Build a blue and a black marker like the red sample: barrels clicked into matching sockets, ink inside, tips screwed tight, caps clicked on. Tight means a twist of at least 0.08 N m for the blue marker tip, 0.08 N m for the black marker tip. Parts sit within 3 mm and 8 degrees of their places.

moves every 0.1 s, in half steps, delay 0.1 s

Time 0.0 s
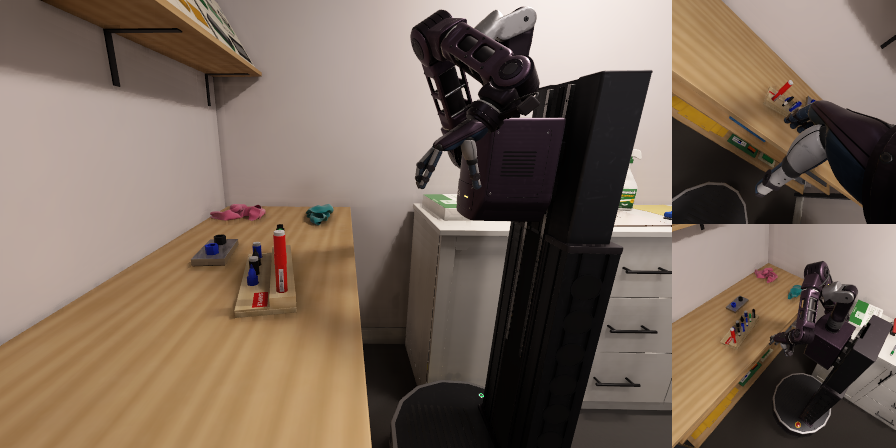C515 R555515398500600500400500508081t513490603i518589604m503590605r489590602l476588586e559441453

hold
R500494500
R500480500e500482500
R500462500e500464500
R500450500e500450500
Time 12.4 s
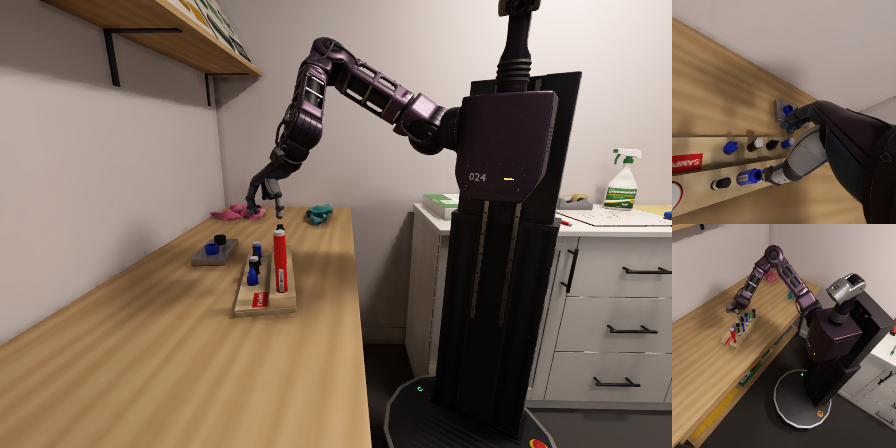C515 R464536424500600500412500548058t513504605i519575606m505574605r492534556l482533550e498450466

R522532505500506500500t500504500i500496500m500495500
R521532503500506500500t500504500i500496500m500495500
R521532503500508500500t500504500i500496500m500495500
R517528504500508500500t500504500i500496500m500495500
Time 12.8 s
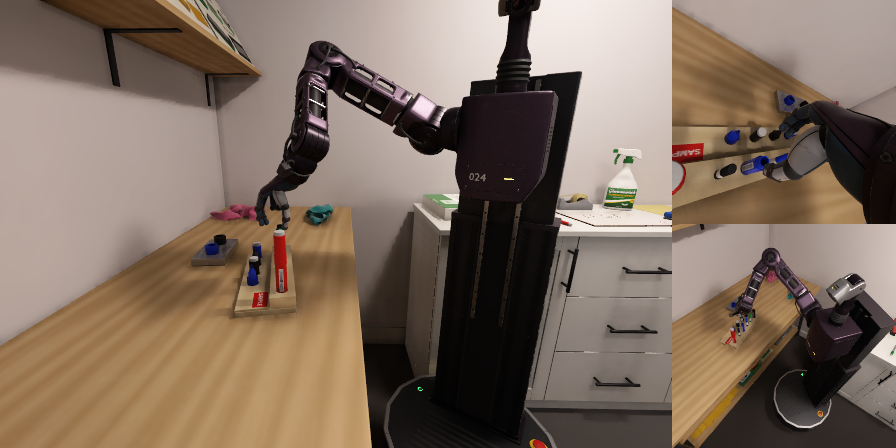C515 R468542425500600500415500552047t513509605i519570606m505568605r492534556l482533550e496453463

R515526505t500504500i500496500m500495500
R511520504500504500500t500504500i500495500
R508514500t500504500
R504506499t500510498i500495499m500495498r500500499l500500499
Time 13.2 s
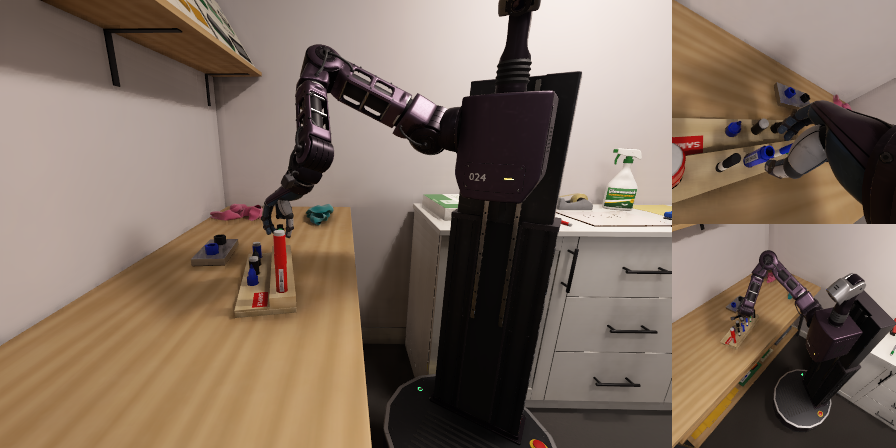C515 R470547426500600500417500555037t513514605i519565606m505563605r492534556l482533550e494456461

Rt500502500i500499500m501500500l500501500
Rm500501500l500500501
Rl500500501
hold
R502508500500502500500i500499500
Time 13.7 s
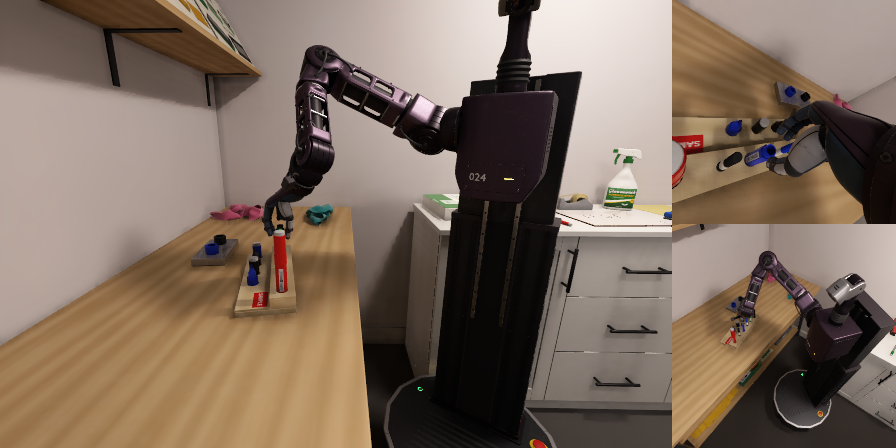C515 R470548426500600500417500556033t513517604i519563606m505562605r492534555l482533550e494456460

R502524501500506498500r500500501
R502538501500508498500t500503500i500498500m500499500
R502544501t500507499i500497500m500498500r500500498l500500498
R502538500t500502500i500499500m500499500r500499500l501500500
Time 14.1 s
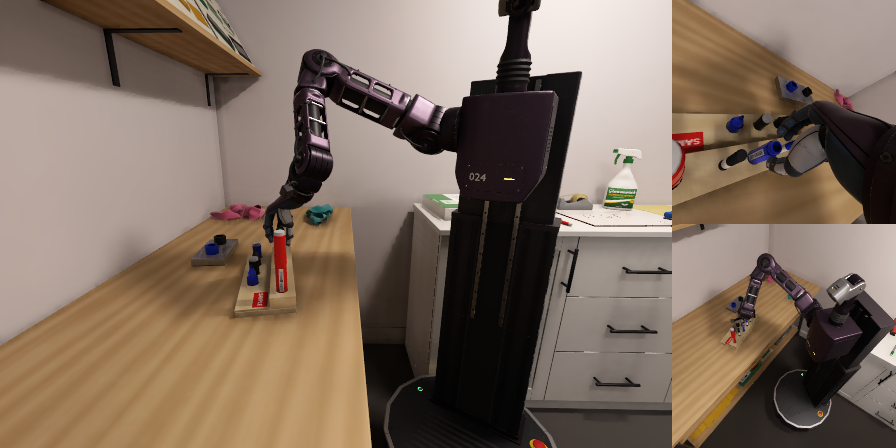C515 R470553426501600500419501558031t513518605i519562606m505562605r492534556l482533550e493459458

R502530500t500505499i500496499m500497499r500500499l501500499
R502518500t500501500i500498500m500499500r500500501l500500501
Rt500505499i500497499m500498499r500501499l500500499
Rt500497501i500501501m500500501r500500501l500500501
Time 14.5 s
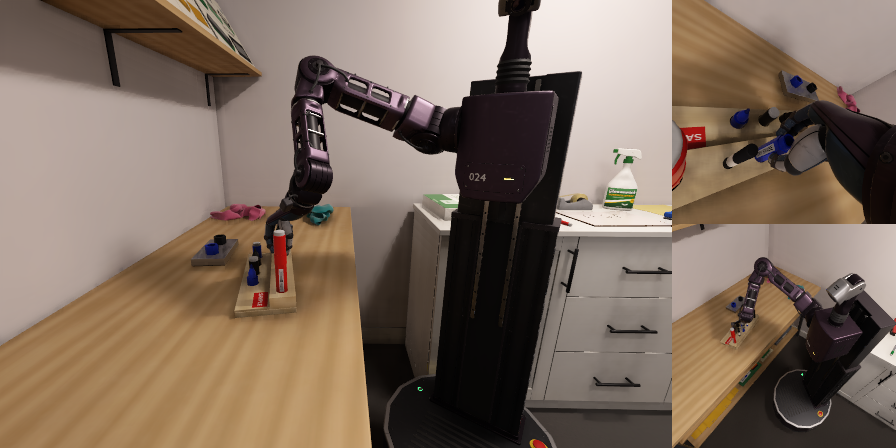C515 R470559426501600500419501559024t513522604i519558605m505560605r492534555l482533550e491463455

hold
Rt500502501i500496501m500491501
Rt500505500i500494500m500495500
Rt500506500i500493500m500494500
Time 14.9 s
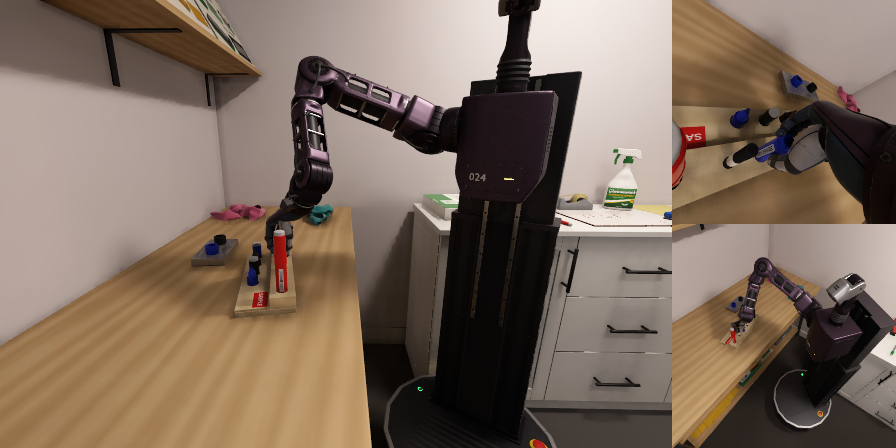C515 R470559426501600500419501559022t513522605i520557606m505555606r492534556l482533550e491463455

Rt500503499i500497499m500499499
Rt500506498i500495498m500497499r500500498l500500498
hold
Rt501506499r500500497
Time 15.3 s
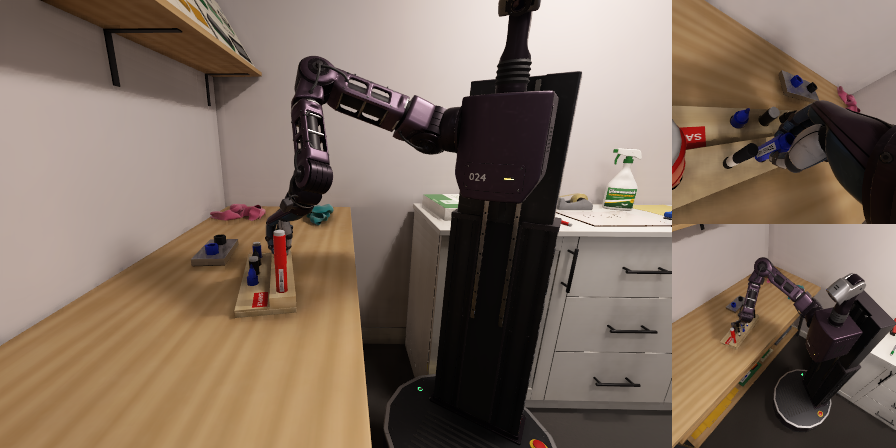C515 R470559426501600500419501559015t512525604i520553605m505552605r492534555l482533550e491463455

Rm500498500l501500498
Rr500500498
Rr500500498l501500498
hold
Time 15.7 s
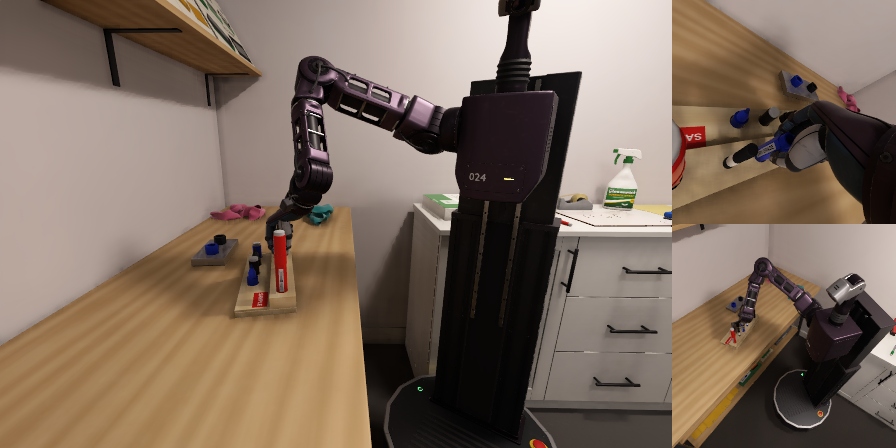C515 R470559426501600500419501559014t512525605i520553605m505551605r492534552l483533547e491463455

R502496500t501504499m500500499r500501498l500501499
R502480500502500501500
R502462500504500501500e511472504
R497446503505502503500t502505499i499497500
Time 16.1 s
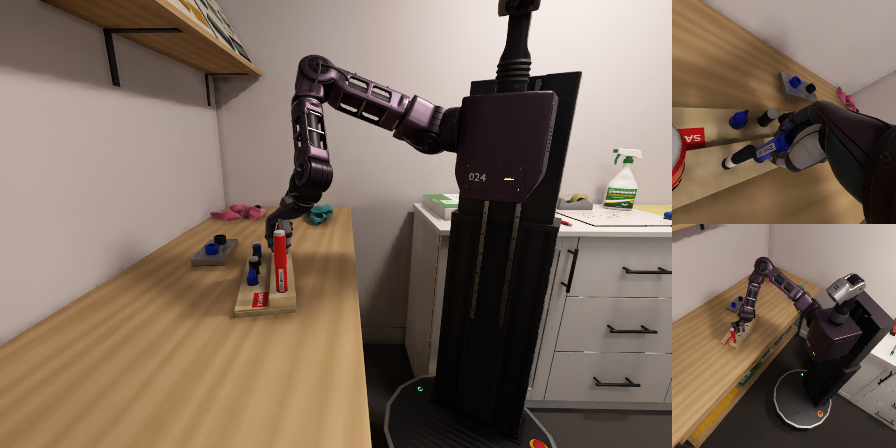C515 R470557426500600501419500559015t512525605i520553605m505551604r492534550l482534546e491462456

R486438509505502503500
R459442528505504503500
R433450546504506501500e516474542
R413464559504506501500e514480534
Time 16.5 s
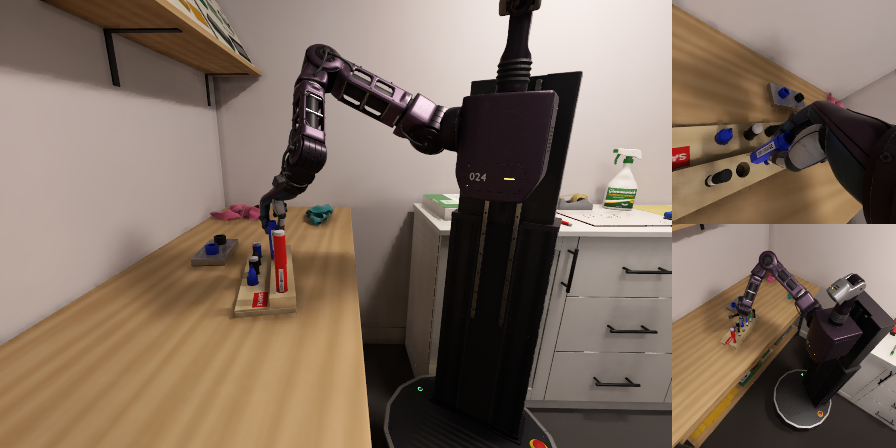C515 R465546430499600503420497560015t513525605i520554606m505552604r492535550l482534546e494456460

R408472562502506501500e508492533
R406482563500506502500i499495498m500499500e498510537
R404486563500506502500t500506498i499494498m500498500
R404492565500506502500l500500499
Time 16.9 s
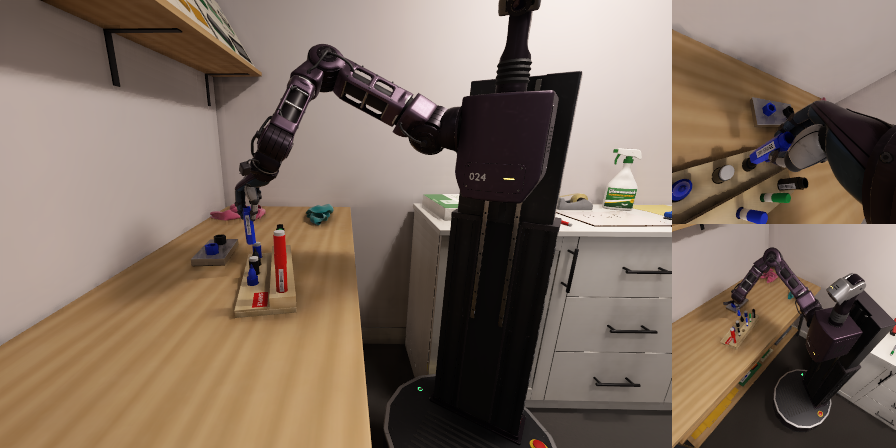C515 R447541442499600504423496563015t513525605i520554606m505551604r492535550l482534546e496454467

R406496565500506502500
R406504563500506502500
R407508560500506502500
R418514556500506502500
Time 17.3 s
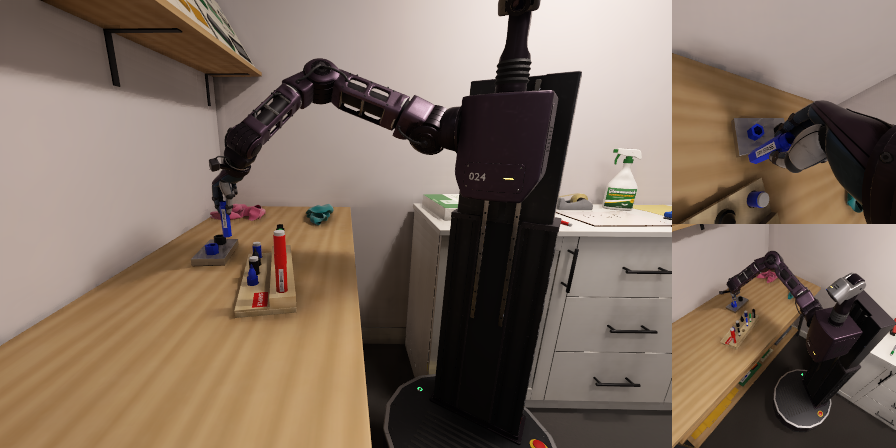C515 R428541454500600504425497567014t513525604i520553606m505551605r492535550l482534545e494460472

R433518546
R454524531501504504500
R473524518
R489516507
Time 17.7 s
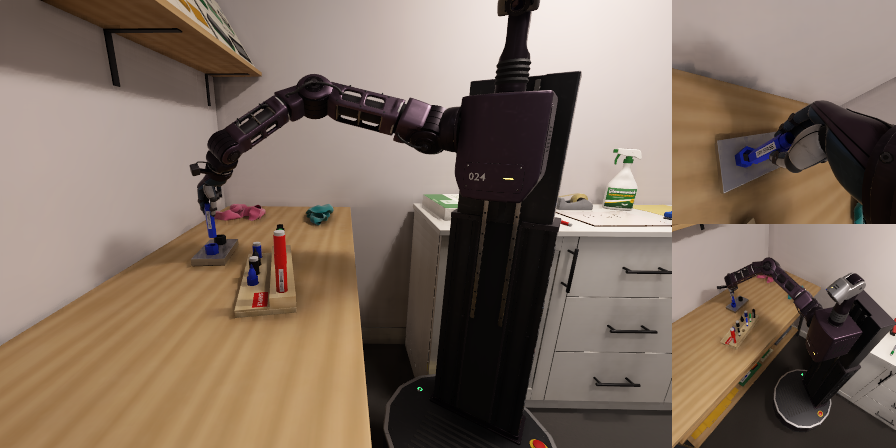C515 R416545463499600505428496569014t513525604i520553606m505551605r492535550l482534545e490470471

R497506503t501505499i500496499
hold
Rl500500501
Rr500500501
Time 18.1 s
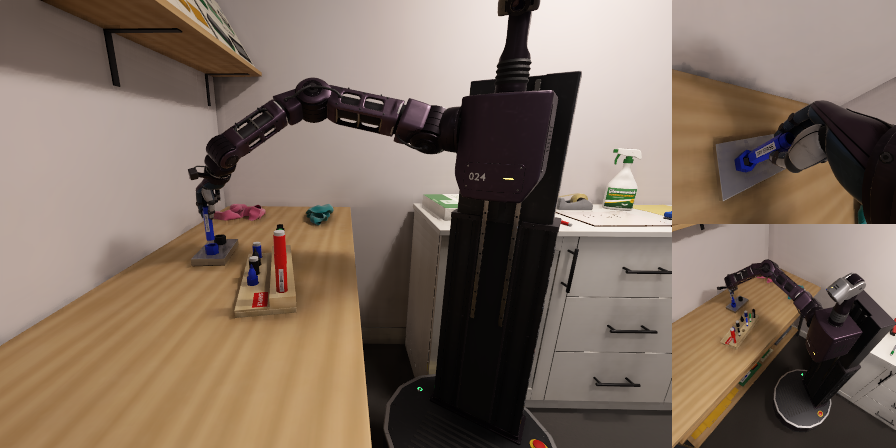C515 R415546463498600505428496569014t513525604i520553606m505551605r492535550l482534545e489472470

R504504499
R506512499499496502500
R506518499497496503500
R506520499
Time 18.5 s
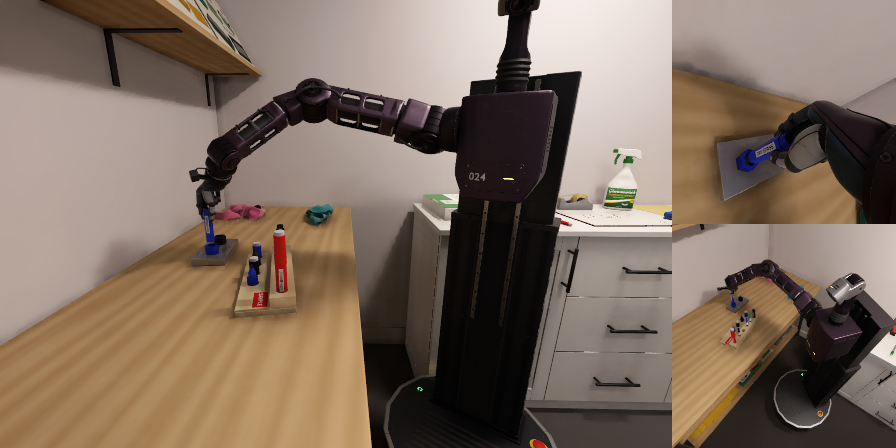C515 R415548463497600504427495568014t513525604i520553606m505551605r492535551l482534546e489472470

R504518499
R502516500
R502510500
hold
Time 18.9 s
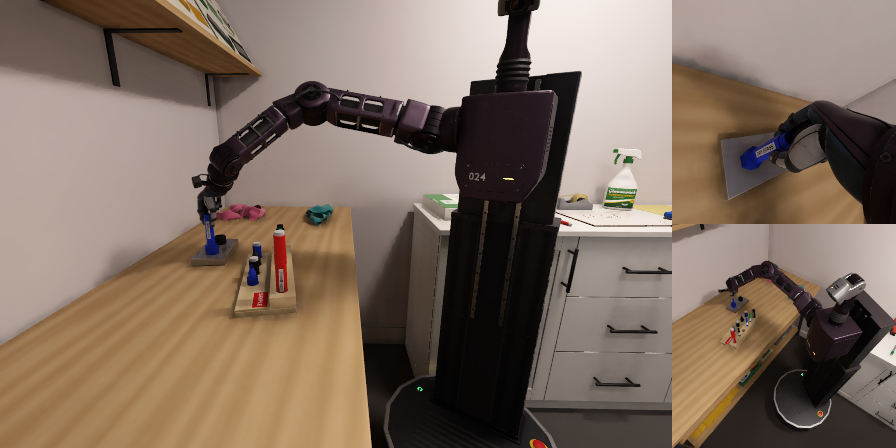C515 R415552463497600503427496568014t513525604i520553606m505551605r492535551l482534546e489474470

hold
hold
Rt502509498i499493498m500496498
R502500500t503516495i498490497m500493497r500500499l500500499
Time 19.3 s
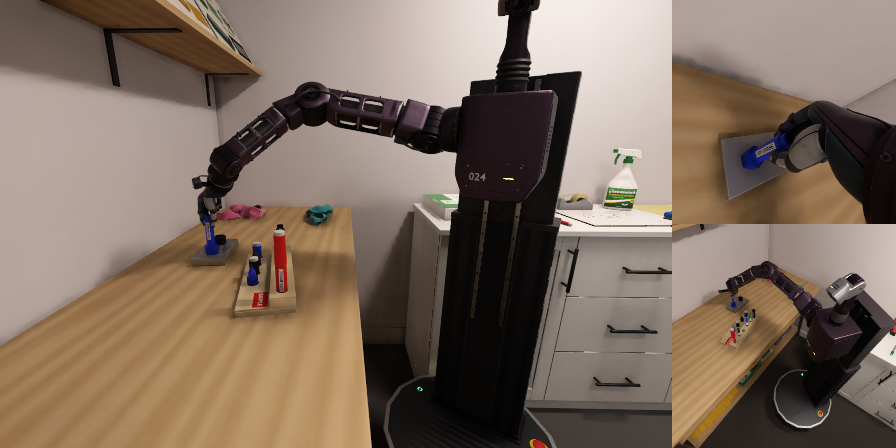C515 R415552463497600503427496568014t513525604i520553606m505551605r492535551l482534546e489474470

R502508501t503519493i498488496m500492496r500501498l500501498
R502518501t502519494
R504526499t502517494i498489496m499494497r499501498l500501498
R504532499t502519493i498488496m499493497r499501498
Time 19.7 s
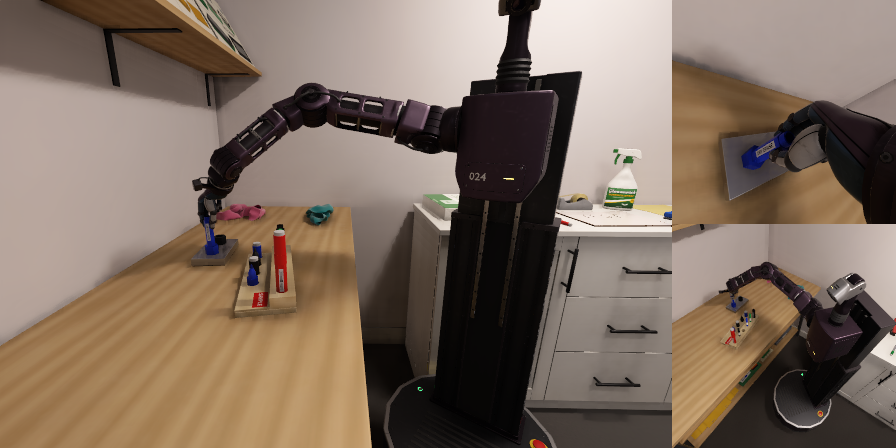C515 R415554463497600503427495568012t514526604i521553606m505549604r492535549l482535544e488475469

R502530500t502521492i497487496
R502532501t503523491i497486495m500492496
R500530502i497485495m500491496
hold
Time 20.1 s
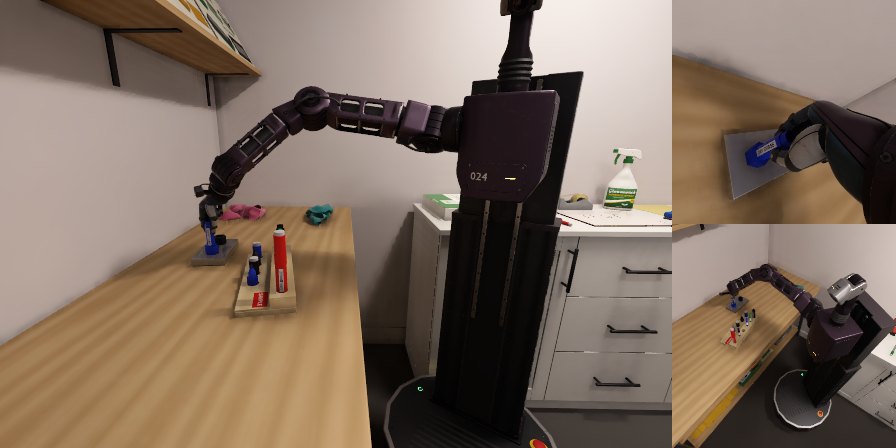C515 R416557463496600503427495568011t513527604i520553606m505549603r491536547l481535543e488478468

Rt502523491i498486495
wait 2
R502512500t501518494i499489497m500494498
R502504500t501514495i499491497m500496499
R502498500t501511497i499492498m500497500
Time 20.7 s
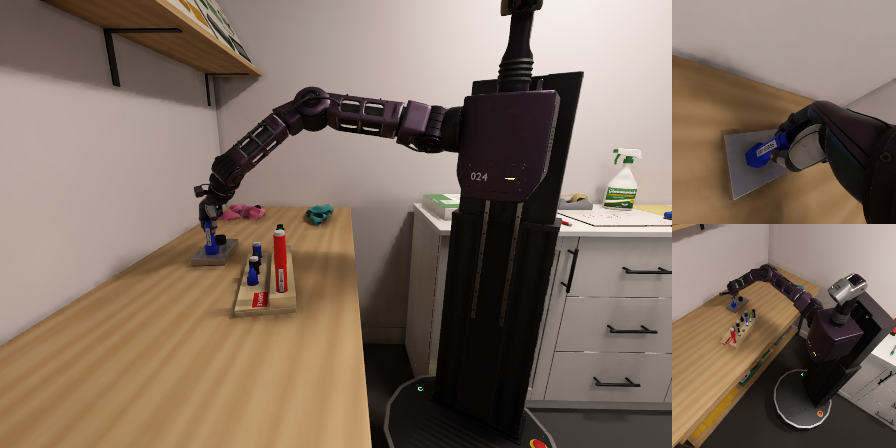C515 R416557463496600503427495568011t513527604i520553606m505549604r491536547l481535543e488478468

R502494500t500508498i499494499m500498500
Rt500503499i500498499m500499499
Rt500500499i500501500m500501499
Rt500498500i500503500m500503500
Rt500496500i500505500m500505500
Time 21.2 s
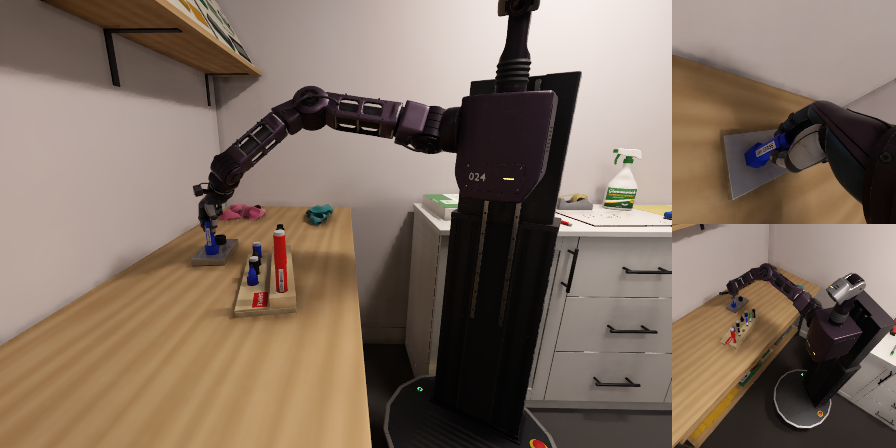C515 R415556463497600503427496568014t513525604i521554606m505550604r491536547l481535543e488477469

Rt500493500i499507499m500509500r500498502l500500501
Ri499504499m500508500r500499503l501498503
Rt500497500m501505501r500498506l501498505
Rl500499502
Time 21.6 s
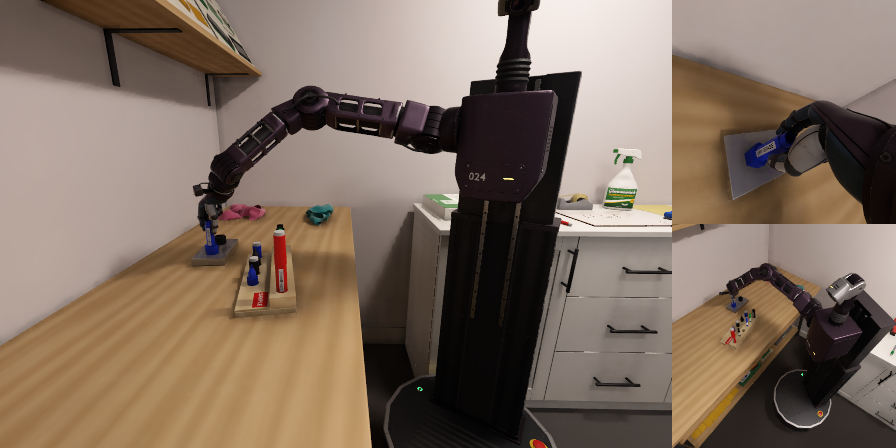C515 R415556463497600503427496568027t513519604i520560605m505558604r491535549l482534544e488477469

Rr500500503l500500501
Rr500500502l500500501
Rl501499502
Rr500500502l501499502
Rl500500501
R502486500l500500501
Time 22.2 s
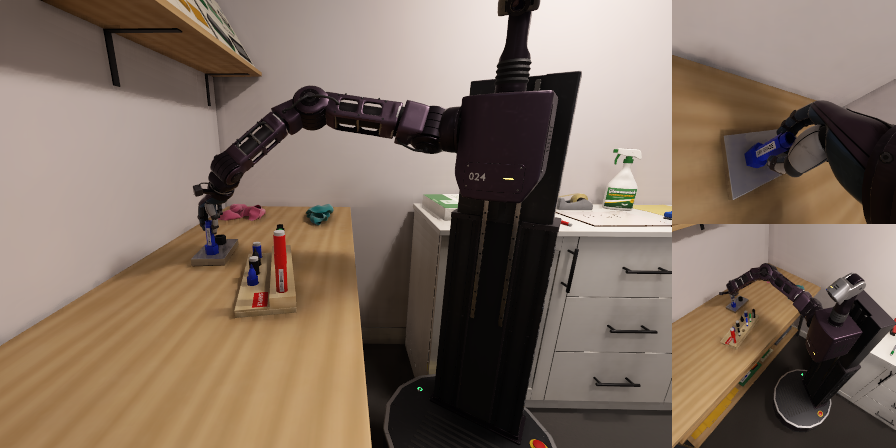C515 R415556463497600503427496568029t513519604i520560605m506560605r491534555l482532549e488477469

R502464500498500499500
R515444501495498497500t500498500i500501500m500502500e510466526
R537436500495496495500
R566442499495494495500t500497500i500502500m500503500
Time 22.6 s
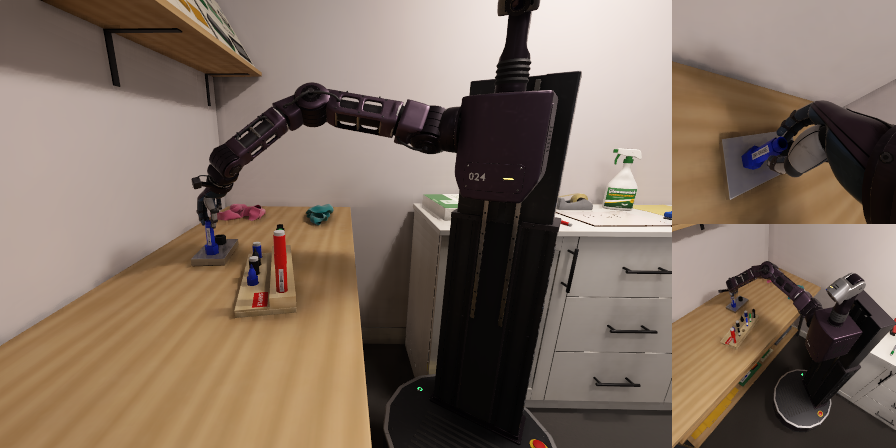C515 R416551463498600502426497568029t513519604i520561605m506560605r491534556l482532550e489474471

R594458499497492497500
R613476499500490498500m500501500e543440560
R620490497502490500500
R620498495502490500500
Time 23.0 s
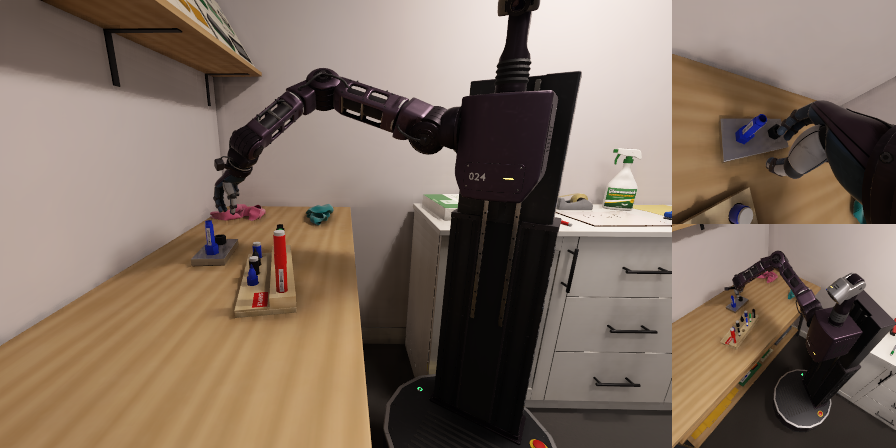C515 R431542463500600499423500564034t513516604i520562605m506563605r491534556l482532550e496462484

R620506495501490498500
R612512497500492498500
R598516498500492498500
R576520499e510492506
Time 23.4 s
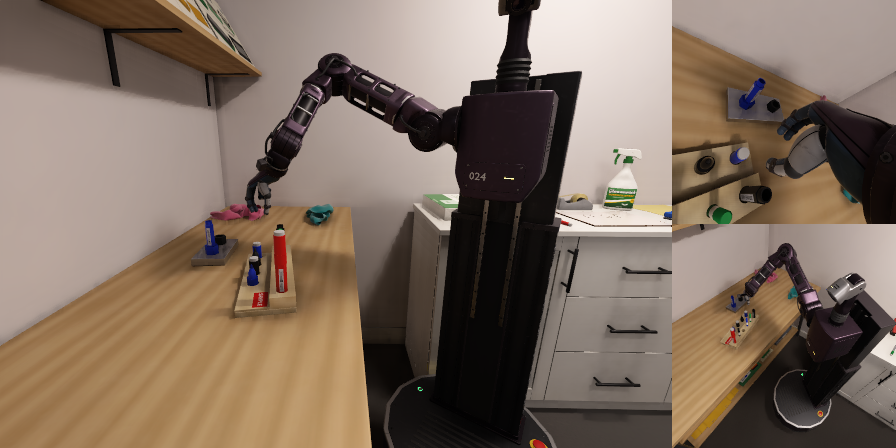C515 R454543462499600500419500558034t513516604i520563605m506563605r491534556l482532550e503453489

R549524499501496498500e500502500
R526520498
R512512497
R505502497500498500500
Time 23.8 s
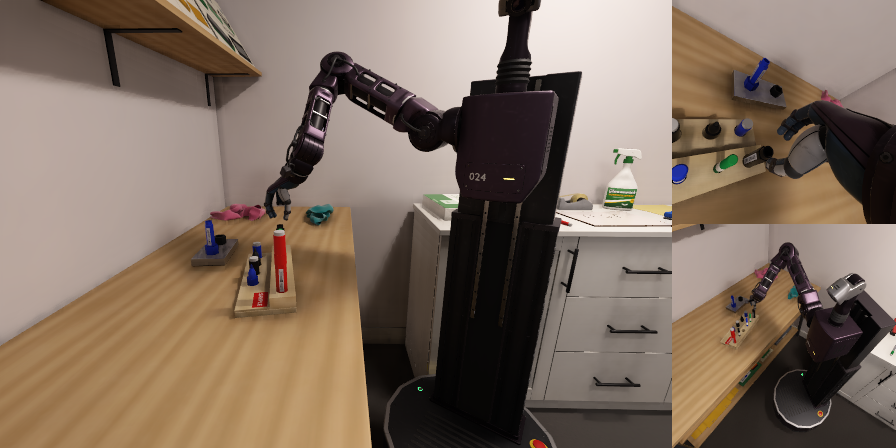C515 R464547462500600500417500556034t513516604i520563605m506563605r491534556l482532550e504453490

hold
R502498500
hold
R500502500
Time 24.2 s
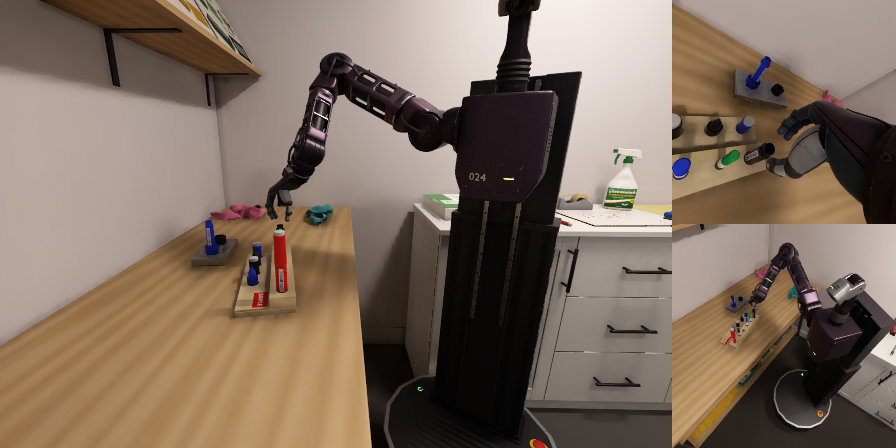C515 R465547462500600500417500555034t513516604i520563605m506563605r491534556l482532550e504453490

R500518498500502500500t500505499i500498500m500498499r500500499
R500534498500504500500t500503500m500497500r501500500
R500544498t500504500i500499500m500498500r500500499
R500542498t500501501i500498501m500498501r500500501
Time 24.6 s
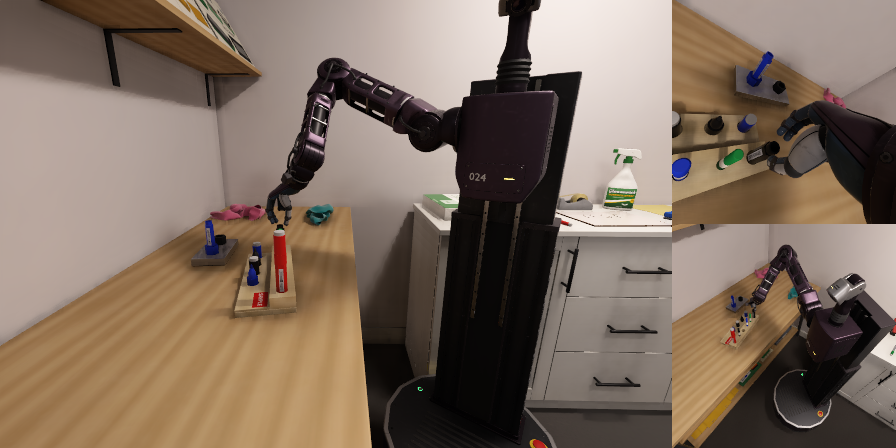C515 R464552462500600500417500556030t513519604i520561605m506561605r492534555l482532550e502456490

R501534498t500502500i500499500m500499500r500500499
R501526498t500500501i500498500r500500501
R502514500
Rt500499500
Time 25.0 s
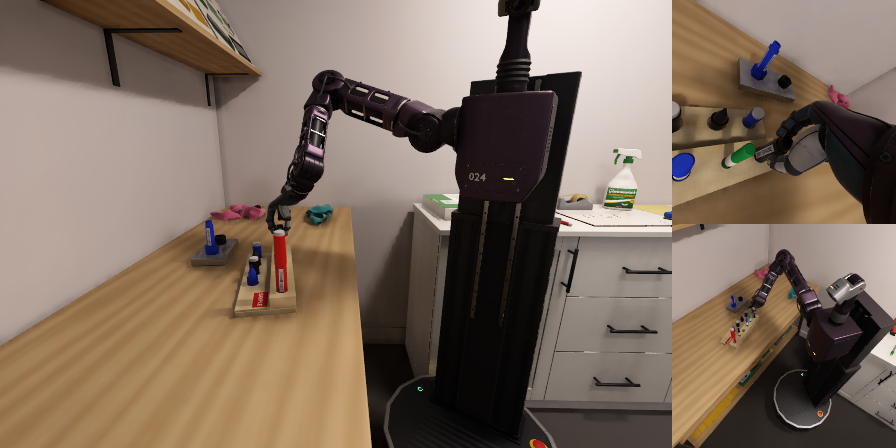C515 R464558462500600500418500557027t513520605i520559605m506560605r492534555l482532550e499464491

hold
Rt500506499i500496500m500496500
Rt500505500r500500499
Ri500496500m500496500
Rt500503500i500496500m500495500
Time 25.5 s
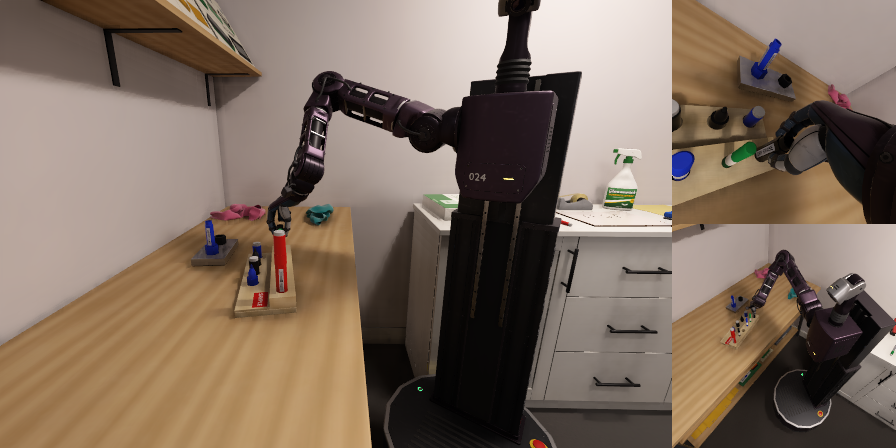C515 R464558462500600500418500557021t513523604i520556605m506557605r492534556l482532550e499464491

Rt500504500i500496500
Rt500501500i501500500m499500500
Rt500506498i500499499m500500499r500500499l500501499
Rr500500497l501500498
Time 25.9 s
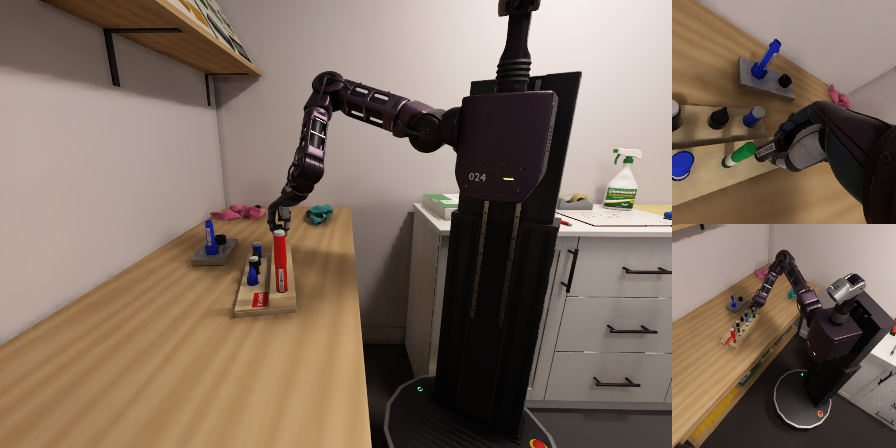C515 R464558462500600500418500557016t513524605i520554606m505553605r492534555l482532550e499464491

Rt501506498i499495499m500497499l501500498
Rt501504499l501500498
Rr500500498l500500498
Rr500500498
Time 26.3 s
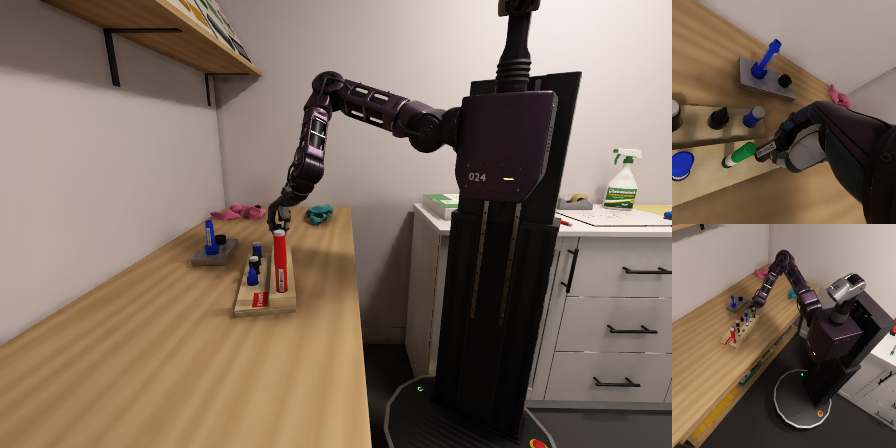C515 R464558462500600500418500557015t513526604i520554605m505553604r492534553l483533547e499464491

Rt501505499m500499500l500501499
hold
R501490498500500502500
R501472498503500505500r500501499l500501499
R498452500504500507500e514456489
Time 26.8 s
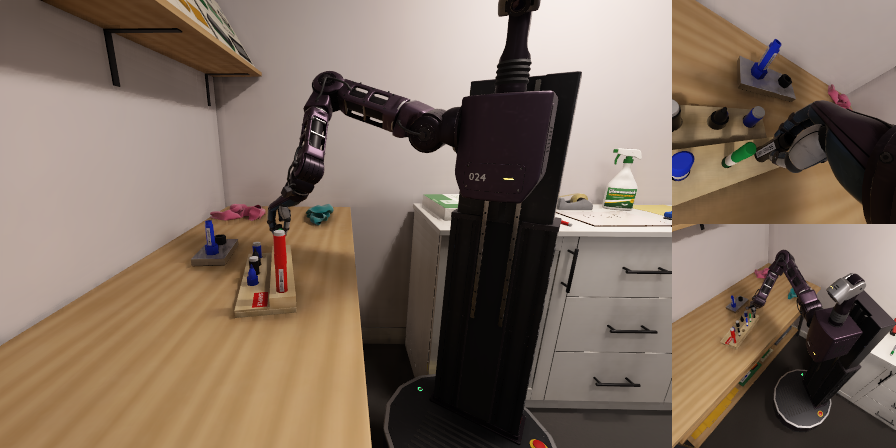C515 R464558462500600500418500557015t513526604i520554605m505552605r492534551l482534546e499464491

R493442504504502507500
R470440513503504505500
R440448524501506504500
R412460537500506502500
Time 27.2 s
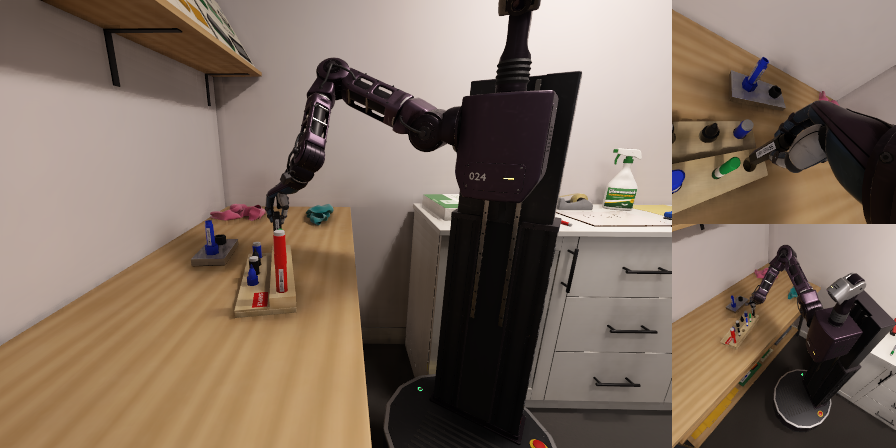C515 R462548463495600502418495557015t513526604i520554605m505552605r492535550l482534545e502455490

R401472543500506500500e499500496
R395480545500506500500e488516494
R395486545500508500500e481530496
R395494545500508502500e473548498
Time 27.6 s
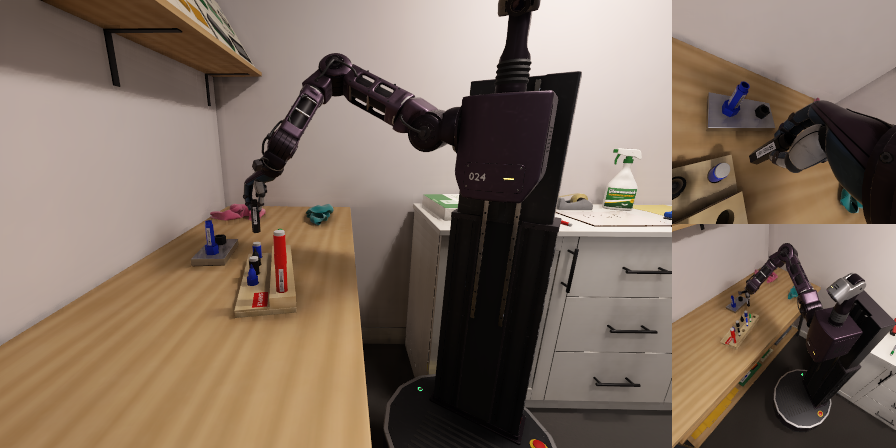C515 R444542471495600502421495561015t513526604i520554605m505552605r492535550l482534545e503454489

R395500545500508502500e469562497
R403506541500506502500e466572496
R416512536500506502500e467574491
R437520531e473564488
